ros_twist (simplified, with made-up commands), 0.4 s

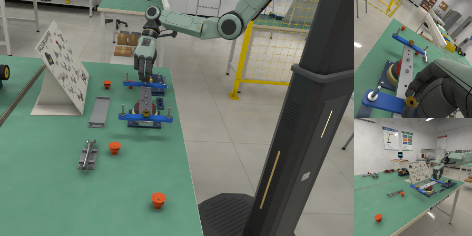R 442 357 928, -3 3 -100, -68 73 5, 19, tips 21 34 149, 30 72 150, 8 73 150, -13 52 67. Base. Camera -626 1004 1432, 69 -54 -48, -56 -82 11

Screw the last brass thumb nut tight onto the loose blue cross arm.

twist: {linear: {x: 0.001, y: 0.000, z: -0.009}, angular: {x: 0.00, y: 0.00, z: 0.00}}
gripper: {position: 0.004}
thumb: {thumb_x: -0.003, thumb_y: 0.006, thumb_z: -0.002}
index: {index_x: 0.000, index_y: 0.000, index_z: 0.000}
middle: {middle_x: 0.000, middle_y: 0.000, middle_z: 0.000}
ring: {ring_x: 0.000, ring_y: 0.000, ring_z: 0.000}
cmd_vel: {linear: {x: 0.000, y: 0.000}, angular: {z: 0.000}}
